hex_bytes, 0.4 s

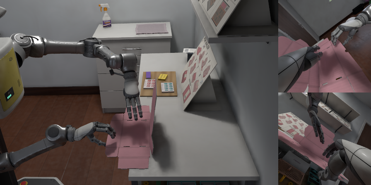R -178 841 1112, 78 62 0, 62 -78 -1, 55, tips 13 15 134, 24 86 136, 6 87 135, -11 87 131. L -74 781 1252, 4 100 1, -12 0 99, 39, tips 31 -105 101, 29 -155 104, 5 -166 110, -20 -156 106. Base. Camera 1659, -2 48 88, 100 5 0

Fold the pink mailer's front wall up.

8017F48038097F7803788800800800800800800800800800800800800800800800800800800A01800800800800800800800800800800800800800800800
